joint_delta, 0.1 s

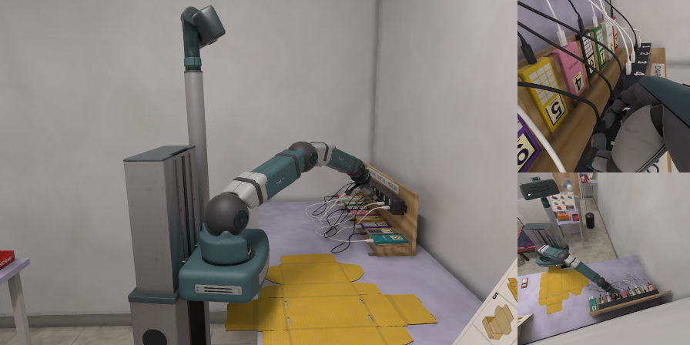R joints -55 65 45 16 -57, 556 675 148, 67 8 -74, -12 99 0, 5, tips 19 33 106, 19 60 108, 6 45 63. Torso joints 590. Base. Camera 263 -845 580, -14 97 -20, 99 14 -3

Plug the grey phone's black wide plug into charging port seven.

R500496507497500495t500508496i501491496m500500500 B500500500
